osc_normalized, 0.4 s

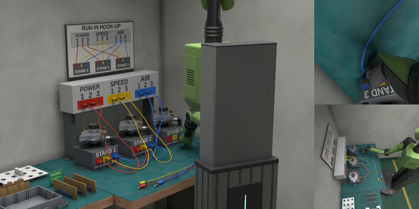R 693 -240 42, 91 -34 -25, -12 35 -93, 1, tips 15 35 124, 16 58 125, 7 45 63, -11 44 55. Base. Camera -1448 896 733, 89 -40 -21, -41 -91 -1

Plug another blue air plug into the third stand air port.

[0.023, 0.003, 0.003, 0.000, 0.000, 0.000, 1.00, 0.001, 0.015, -0.001, 0.007, -0.017, -0.011, 0.000, 0.000, 0.000, 0.000, 0.000, 0.007, 0.000, 0.000, 0.000]
